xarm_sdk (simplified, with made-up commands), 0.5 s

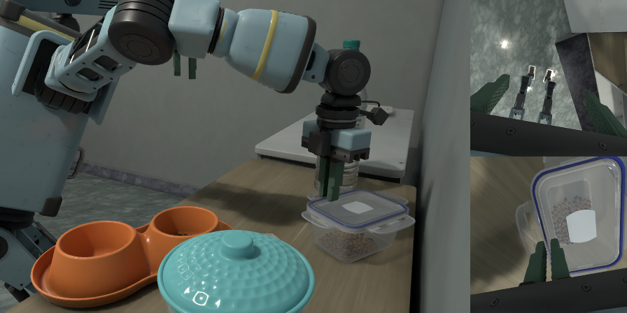R 416 -691 82, 1 0 -100, 2 -100 0, 8. L 432 -13 232, 0 0 -100, 0 -100 0, 110. Camera -34 -1111 329, 49 82 -30, 86 -51 3
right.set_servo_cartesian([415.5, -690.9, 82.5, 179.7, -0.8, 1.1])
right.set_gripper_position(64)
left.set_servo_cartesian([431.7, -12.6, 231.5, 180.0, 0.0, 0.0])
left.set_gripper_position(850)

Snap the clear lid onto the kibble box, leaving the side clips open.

right.set_servo_cartesian([415.6, -691.3, 75.5, 180.2, -0.6, 1.1])
right.set_gripper_position(0)
left.set_servo_cartesian([432.0, -13.0, 231.5, 180.0, 0.0, 0.0])
